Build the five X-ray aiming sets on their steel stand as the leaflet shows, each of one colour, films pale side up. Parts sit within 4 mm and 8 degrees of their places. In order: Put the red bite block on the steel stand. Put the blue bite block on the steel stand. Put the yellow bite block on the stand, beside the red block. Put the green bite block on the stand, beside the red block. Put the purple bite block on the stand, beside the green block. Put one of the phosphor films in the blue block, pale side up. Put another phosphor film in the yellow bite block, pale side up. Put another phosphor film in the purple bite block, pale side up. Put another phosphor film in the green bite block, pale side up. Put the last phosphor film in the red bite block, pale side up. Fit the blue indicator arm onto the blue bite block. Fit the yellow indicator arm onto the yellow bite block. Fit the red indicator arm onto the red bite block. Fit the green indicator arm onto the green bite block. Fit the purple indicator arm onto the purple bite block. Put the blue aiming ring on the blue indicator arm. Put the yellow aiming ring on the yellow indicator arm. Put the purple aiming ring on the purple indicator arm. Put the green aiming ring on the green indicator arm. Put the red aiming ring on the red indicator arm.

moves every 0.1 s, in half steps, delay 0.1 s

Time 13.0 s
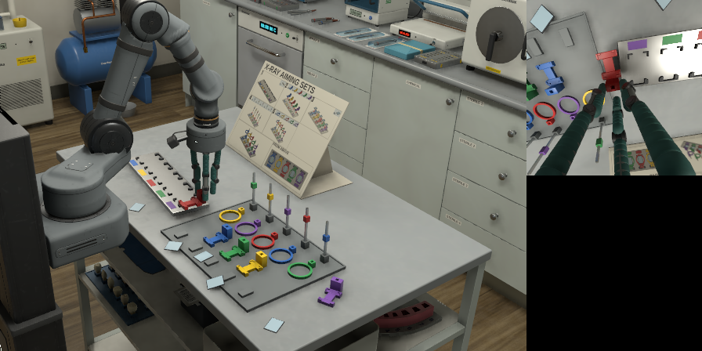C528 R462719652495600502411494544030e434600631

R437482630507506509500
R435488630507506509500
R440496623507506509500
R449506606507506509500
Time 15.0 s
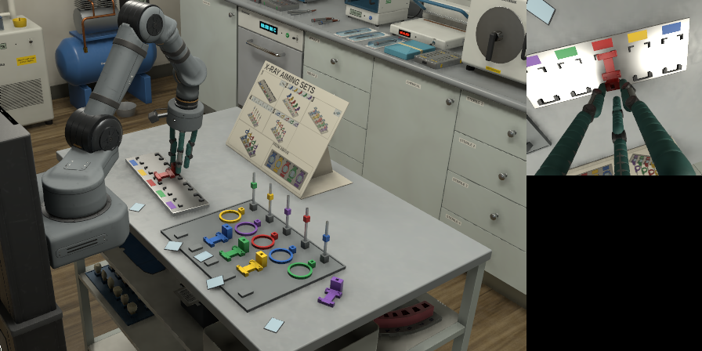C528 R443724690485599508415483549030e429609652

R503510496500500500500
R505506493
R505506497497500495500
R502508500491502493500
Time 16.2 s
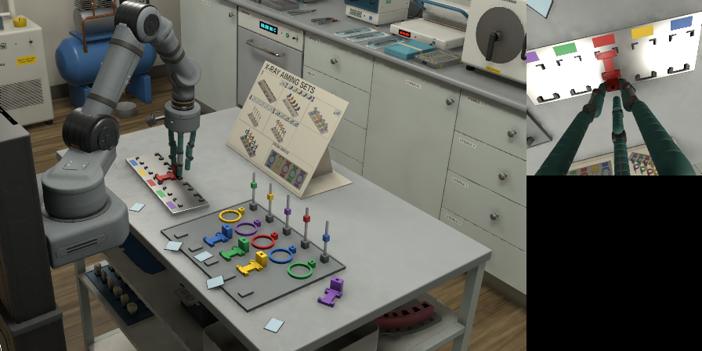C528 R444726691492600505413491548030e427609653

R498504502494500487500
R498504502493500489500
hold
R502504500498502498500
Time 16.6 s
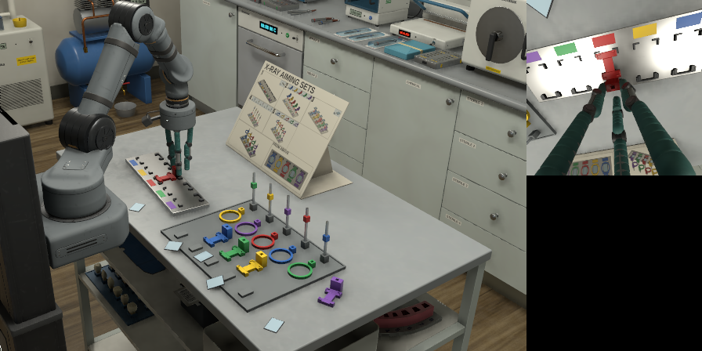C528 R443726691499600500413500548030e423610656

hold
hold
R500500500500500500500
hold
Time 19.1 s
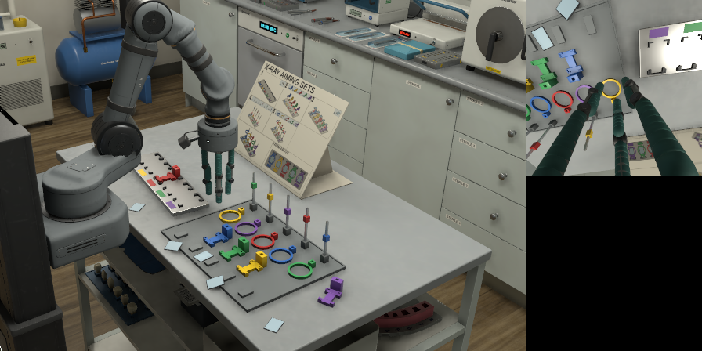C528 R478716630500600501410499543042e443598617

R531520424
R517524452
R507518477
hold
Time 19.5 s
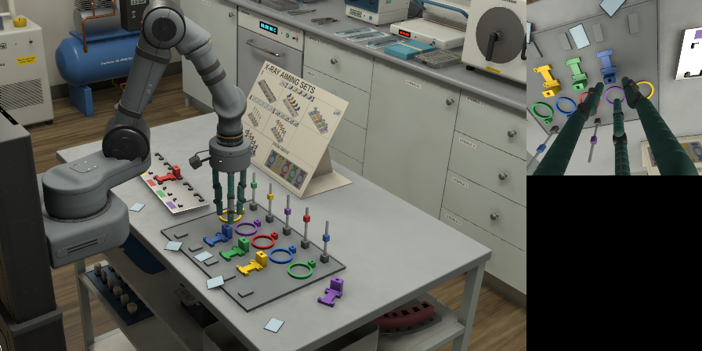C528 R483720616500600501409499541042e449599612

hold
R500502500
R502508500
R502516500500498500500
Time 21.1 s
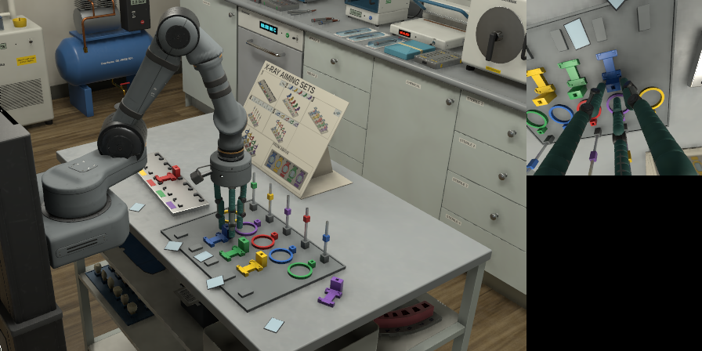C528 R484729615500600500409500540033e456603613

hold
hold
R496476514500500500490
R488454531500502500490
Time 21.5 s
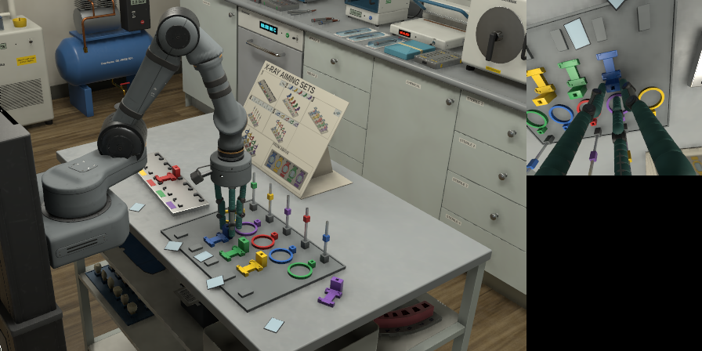C528 R484728615500600500409500541031e456603613

R470452566500502502490
R453462600501502504500
R447472620503504507500
R442478625505504507500
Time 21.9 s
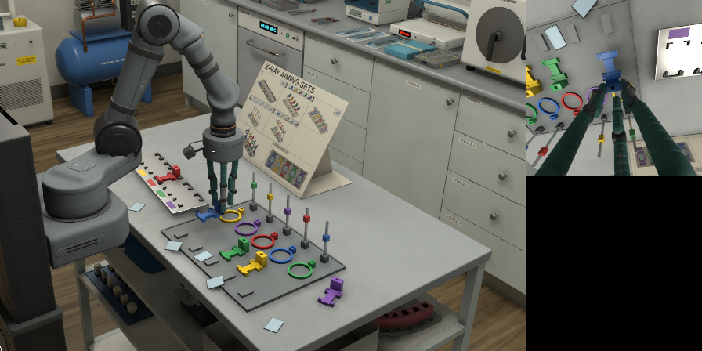C528 R477718632498600500409498542030e444599619

R438482625505504507500
R436484624505504505500
R436488626505504505500
R436490624505504507500
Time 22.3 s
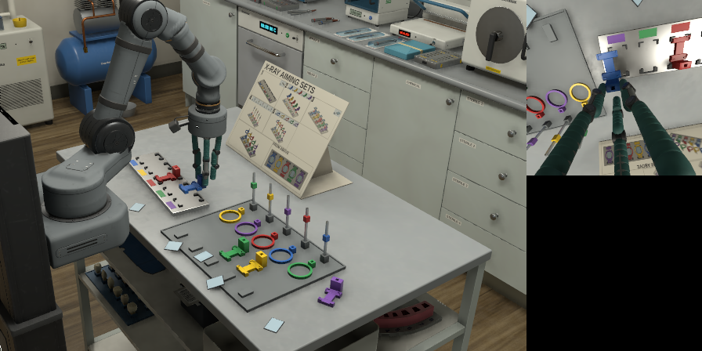C528 R463714659494600502411494545030e434599631

R434490624505504507500e468518558
R432492624505504507500
R430496623505504505500
R430500623505504505500
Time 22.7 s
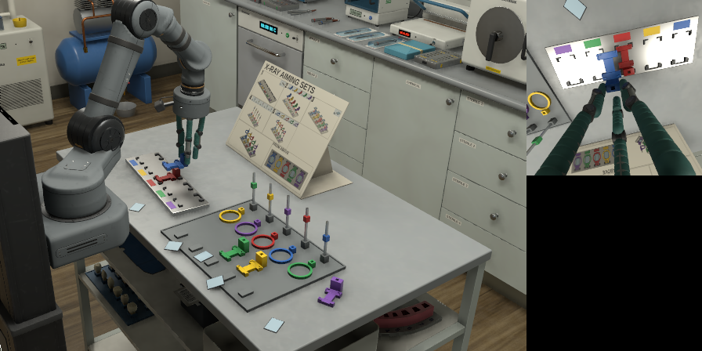C528 R449712686490599504413490548030e427603644

R428506623505504505500
R429514617505502505500
R433526604505502505500
R441538587505502505500
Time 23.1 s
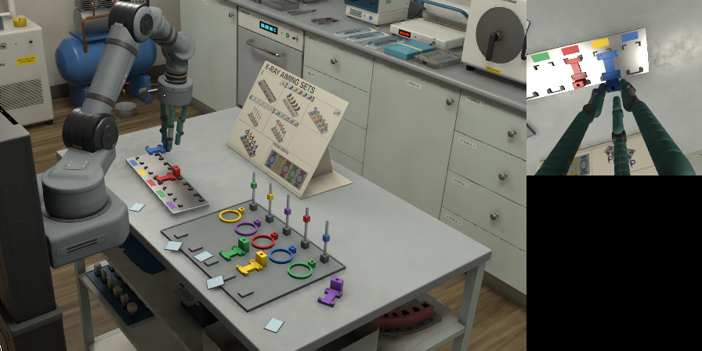C528 R433714711487599505414486549030e422611659

R462544555506502503500
R482542528
R493524509
R500508502
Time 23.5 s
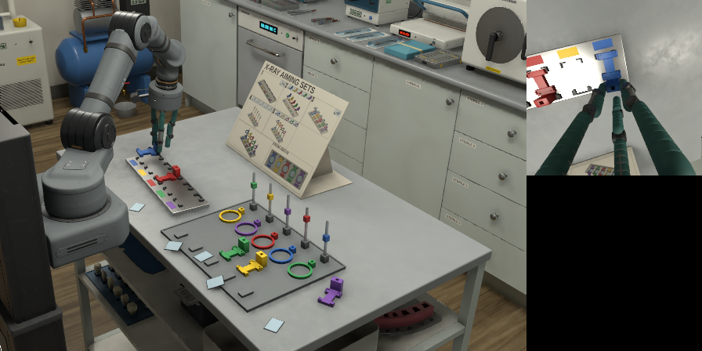C528 R425723722486599507415484550030e419620669

hold
hold
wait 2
R502500500
hold
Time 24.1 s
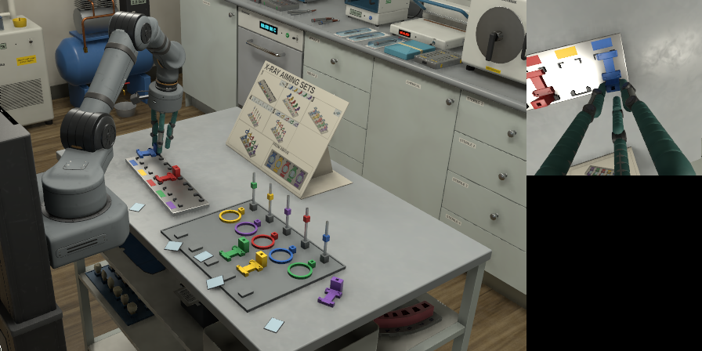C528 R425723722486599508415484550030e419619669

hold
hold
R500502500
R498506498500496500500
R498508498
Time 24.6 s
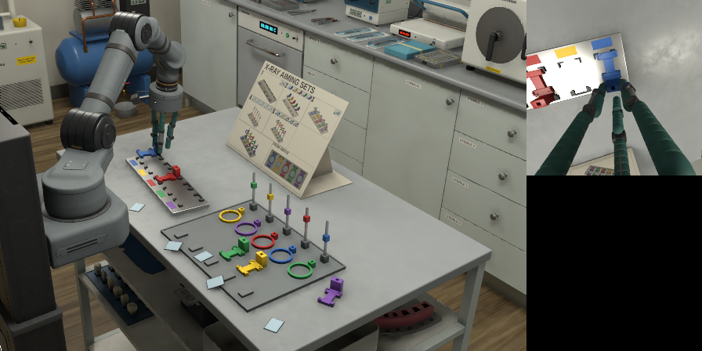C528 R426724722486599508415484549030e419620669

R500508500
R500508498
R503504494
R503502494498500498500
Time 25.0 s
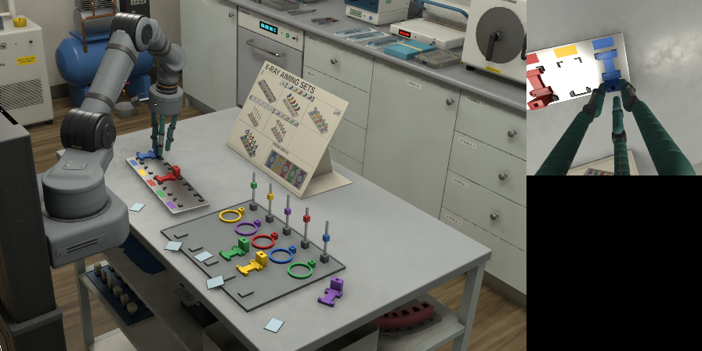C528 R426726721485599508414484548030e419620669

R502504498493500495500
R504506503489502492500
R506504503495502493500
R506500501503500494500
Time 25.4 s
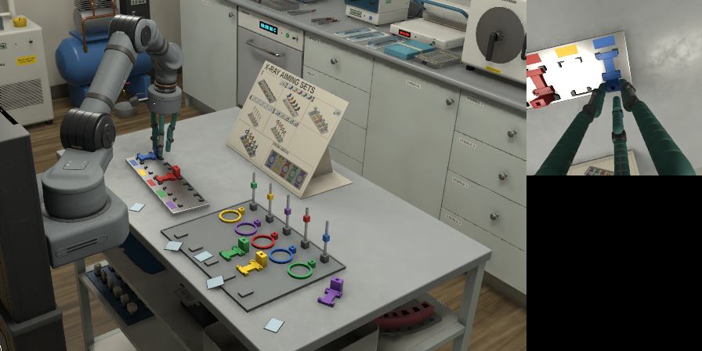C528 R426726722490599503414490549030e418622672

R504498501505500495500
R504498501505498495500
R504498501503494496500
R502500500499492496500
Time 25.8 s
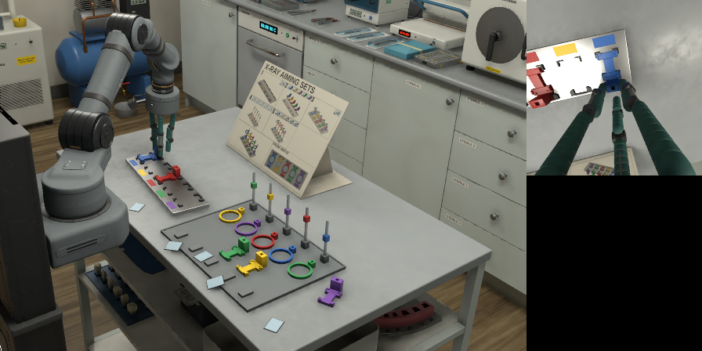C528 R426726721492600506413490548030e416621670

R502502502495496491500
R502502502492498489500
R502504502493500489500
R502504502497502492500
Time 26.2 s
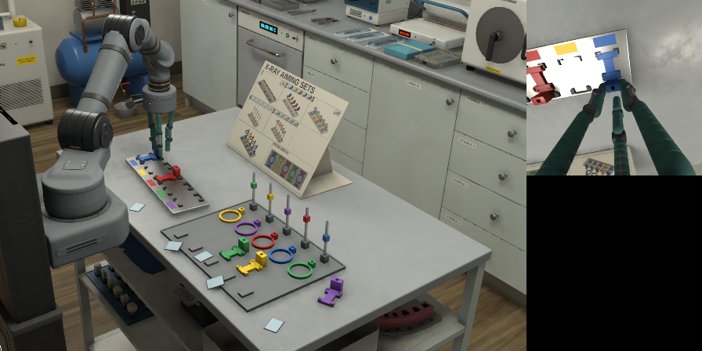C528 R425727722499600500412498547030e413622673

hold
hold
R504504501500500500512
hold
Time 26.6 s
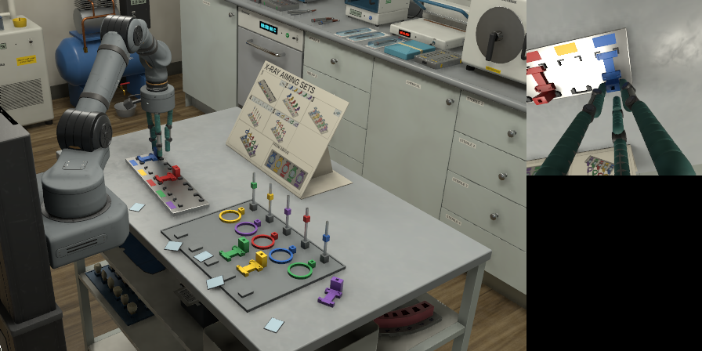C528 R425727722500600500412500548030e413623673

hold
hold
R498494500
R500470498
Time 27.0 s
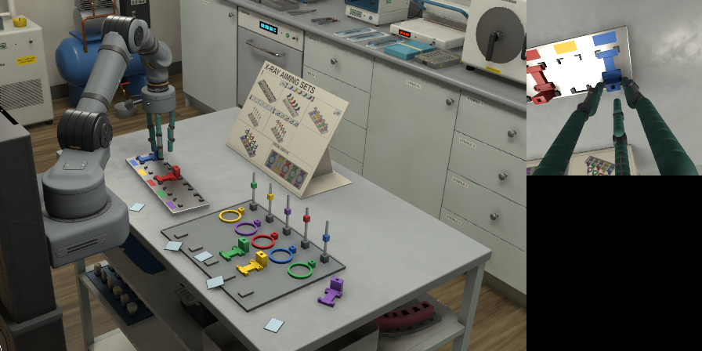C528 R426727722500600500412500548042e413623673

R506446487
R530444448500498500500
R556458407
R571474383498498500500e525444423
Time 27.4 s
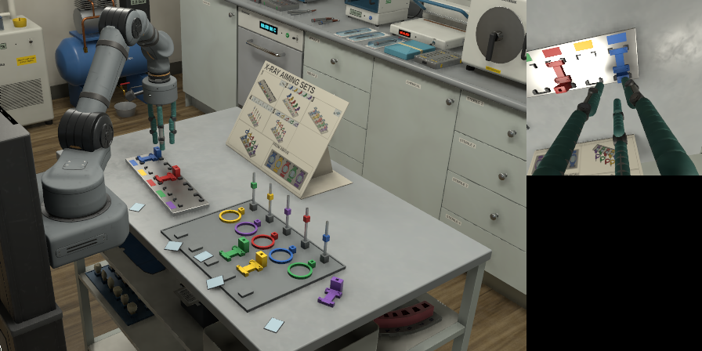C528 R432716711500600501412500547042e415612663

R574486375e527454425
R570492375498498500500e530462428
R572496375498498500500
R575500373
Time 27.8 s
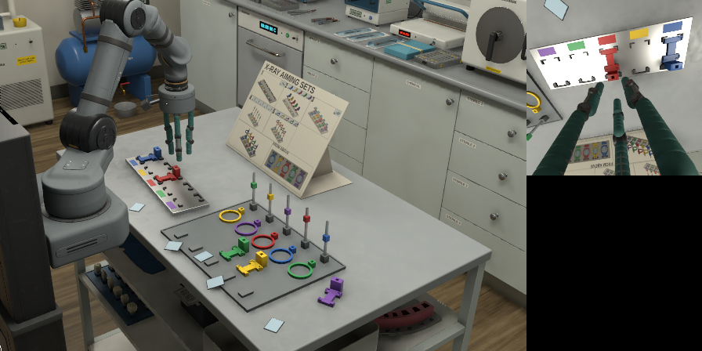C528 R446714688500600501411500546042e419605649

R575500373496498501500
R575500373
R575502373496498499500
R575504373
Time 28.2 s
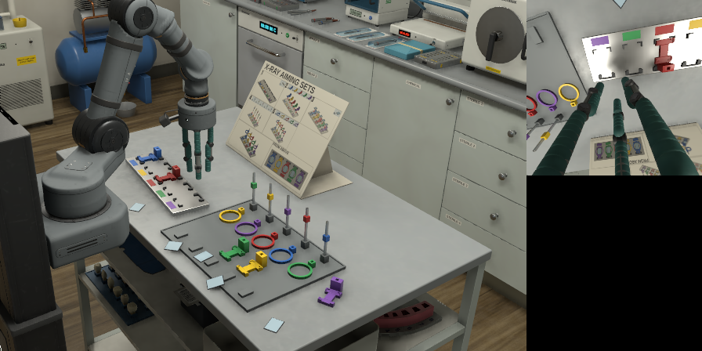C528 R464714657500600501410500544042e430599631

R575504371498498500500
R575504373498496500500
R574504375
R575506373
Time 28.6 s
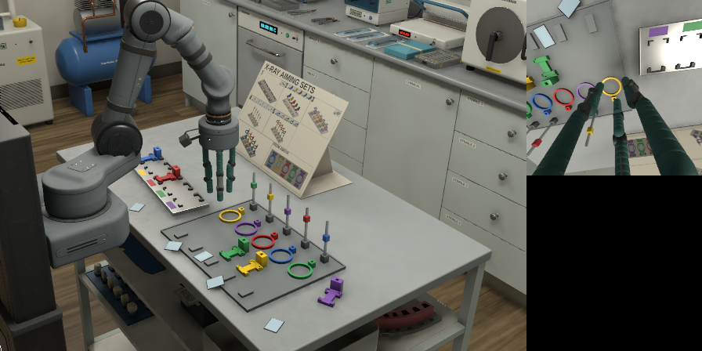C528 R480715630500600501409500542042e441598618

R572506375498498500500
R575508373e562512444
R572510375496498499500e563516442
R565514386e563516440
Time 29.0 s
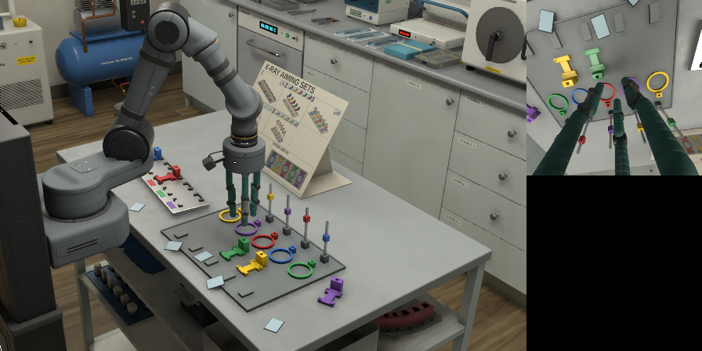C528 R494716606500600501409499541042e452599608

R558516401
R543520427
R524522457498498498500
R510514483
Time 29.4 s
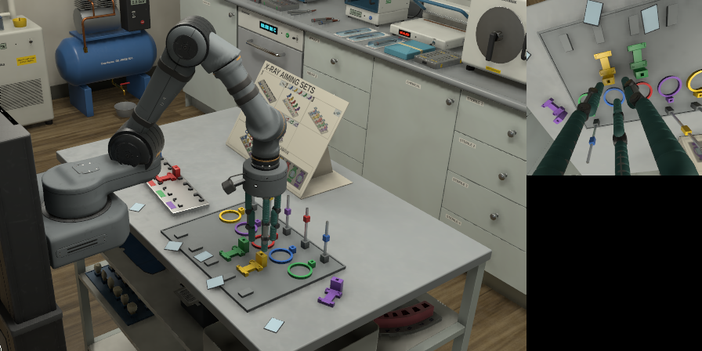C528 R505721586500600501408499540042e466603594

hold
hold
R500500500
R502502500
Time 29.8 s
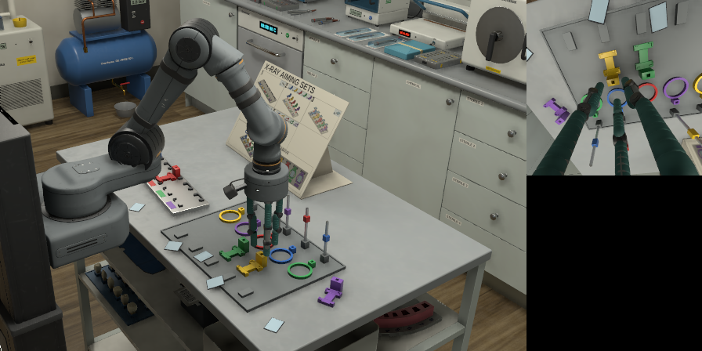C528 R505721586500600500408500540042e466604594

R502508502500502500500
R504516503
R502524502
R500528502
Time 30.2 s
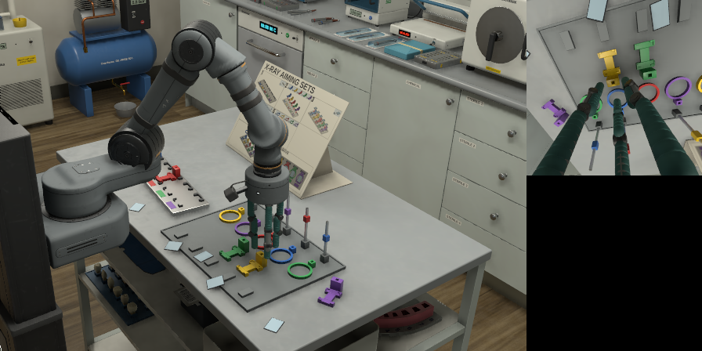C528 R506724586500600500409500541042e469605594

R500522500
R500514500
R500508500
R500506500
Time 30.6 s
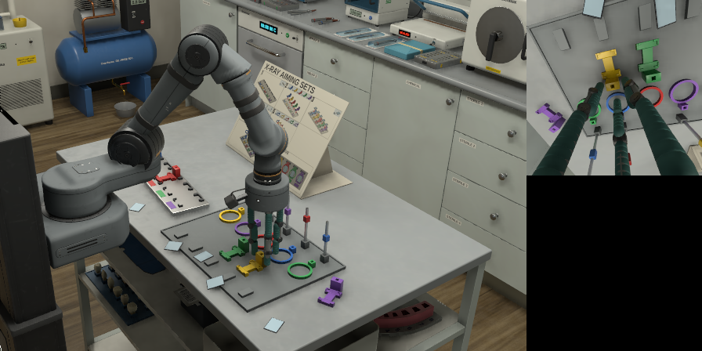C528 R506728586500600500409500541042e471607593

hold
hold
R500498500500500500486
hold
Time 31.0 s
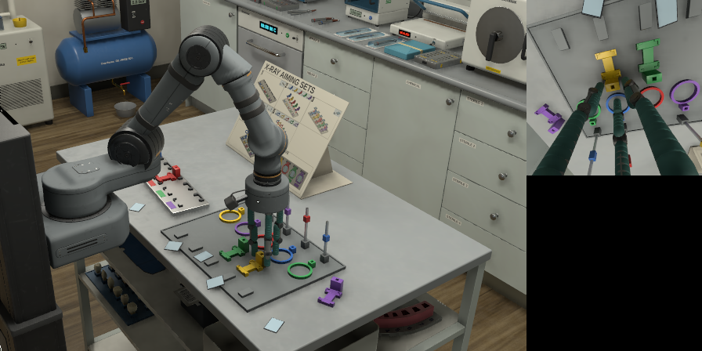C528 R506729586500600500409500541042e471607593

hold
hold
hold
hold
R500500500500500500496
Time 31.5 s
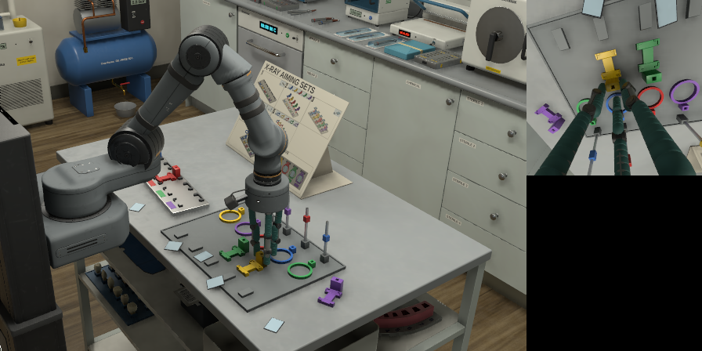C528 R506728586500600500409500541031e471607593

hold
R498500500
hold
hold
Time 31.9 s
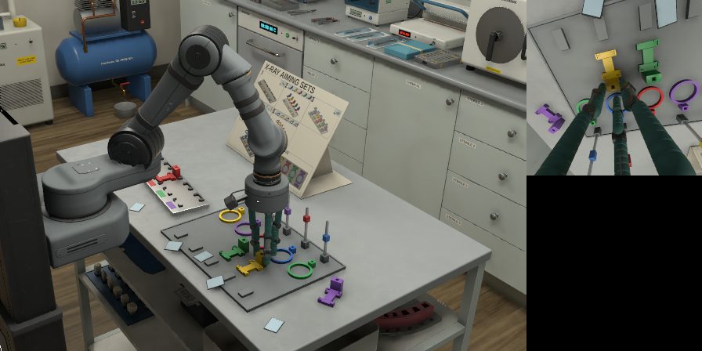C528 R506728586500600500409500541031e471607593

hold
R500470502500500500490
R494440511
R471432548502502502500
R447442591501504504500
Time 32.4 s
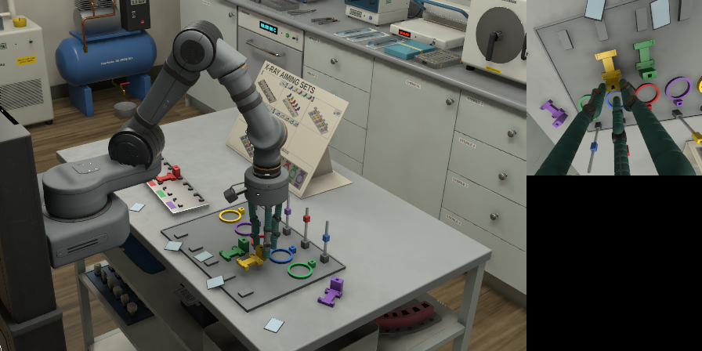C528 R505722587501600500409501541030e466604595

R433458618501504506500
R427474627503502507500
R425484629503502507500
R425488629503504507500
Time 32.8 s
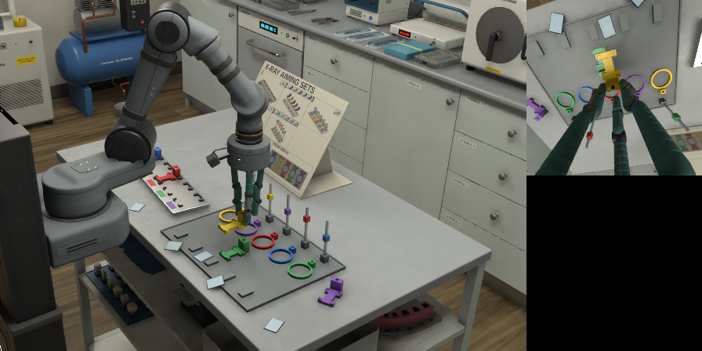C528 R490712613497600501410497543030e447598611

R425490631505504507500
R425492631505504507500
R425494627
R425496629503502505500
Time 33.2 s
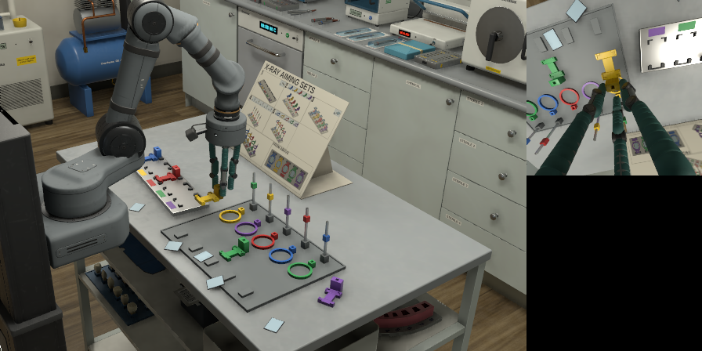C528 R476710637494600502411493546030e439597620

R425498629505504505500
R427500629505504507500
R427500629505504507500
R427504629505504505500e468520566
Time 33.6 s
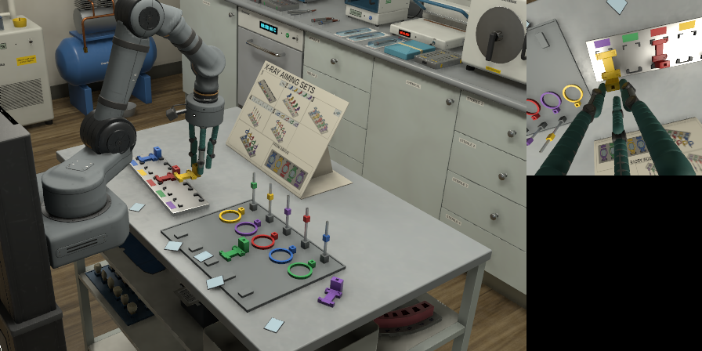C528 R459709665490599504413490548030e432599633

R425510631506502503500e468526570
R425516627506502503500e472530571
R434532612505504505500e478536570
R444546593
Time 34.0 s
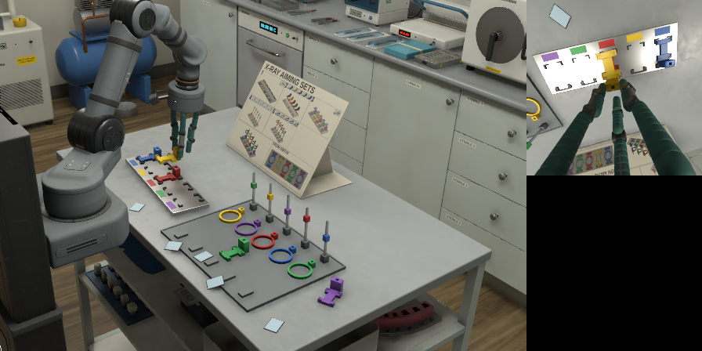C528 R443711693488599505414487549030e425605648

R466552556
R484548524506500501500
R497530504
hold
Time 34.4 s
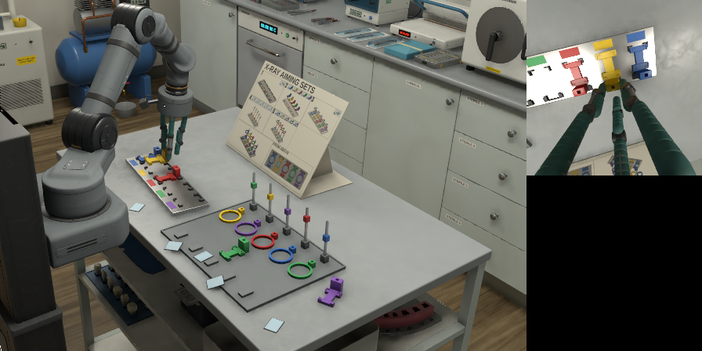C528 R434723706486599507415484550030e424613660

R502500498
hold
hold
R502504500498502500500
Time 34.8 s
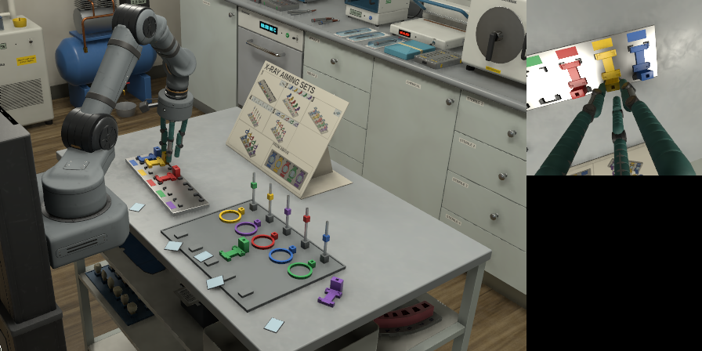C528 R434723706486599508415483550030e424613660

R502510500
R500512502
R500508500
R503504496
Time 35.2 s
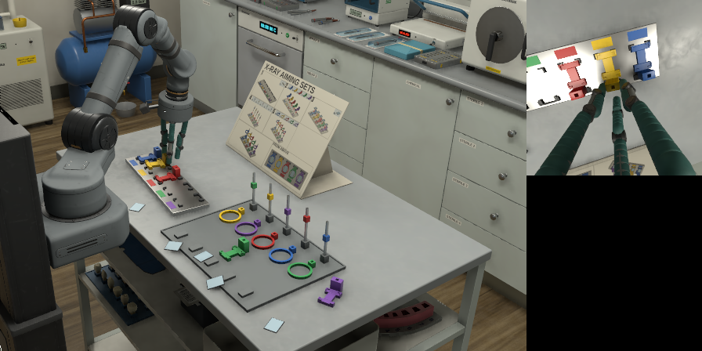C528 R435725706486599507415484551030e424614661

R505502493500502500500
R503504496494502497500
R502506500489502494500
R504506503493500493500
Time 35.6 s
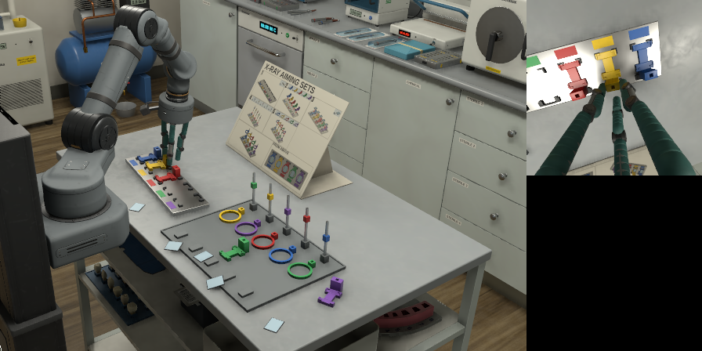C528 R435725706487599505416486552030e424615662

R506502503499500494500
R506500501505502495500
R504500501505500493500
R504498501503494494500
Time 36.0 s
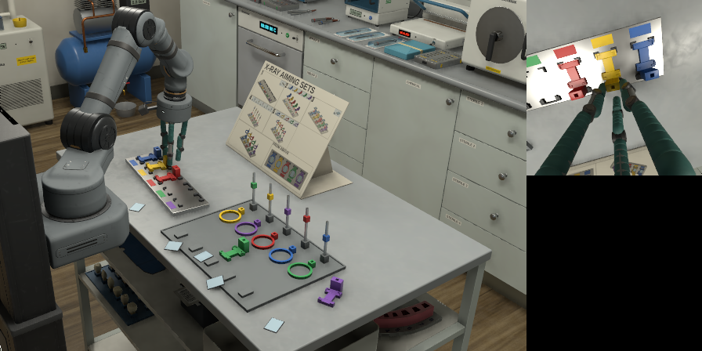C528 R435726706491599505416489553030e422614662

R504500501501490496500
R502500502497494493500
R500502502493498489500
R500504502494500487500
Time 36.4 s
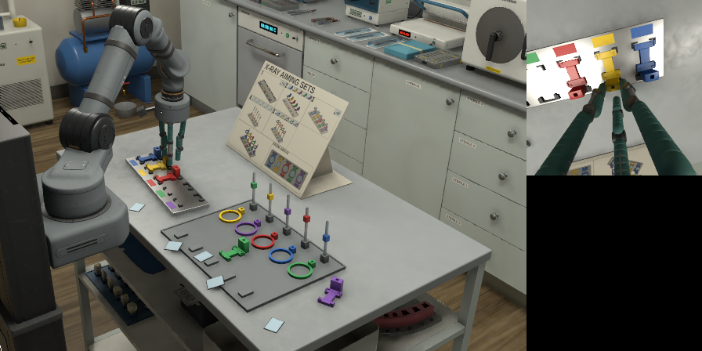C528 R435726706493600504414492550030e421614662

R502504502495502491500
R502504502497502495500
hold
hold
